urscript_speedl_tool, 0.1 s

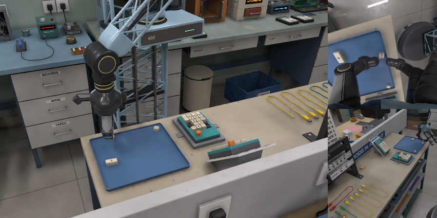R -179 645 854, 0 100 8, -9 -8 99, 16, tips 0 -20 158, 30 124 157, 0 19 160, -30 124 157. Camera 686, 1 55 84, 100 -1 0

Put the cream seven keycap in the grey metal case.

speedl(in_tool([0.002, -0.003, 0.041, 0.00, 0.00, 0.00]), a=5)
rq_move(227)
set_thumb([0.000, 0.000, 0.000])
set_index([0.000, 0.000, 0.000])
set_middle([0.000, 0.000, 0.000])
set_ring([0.000, 0.000, 0.000])
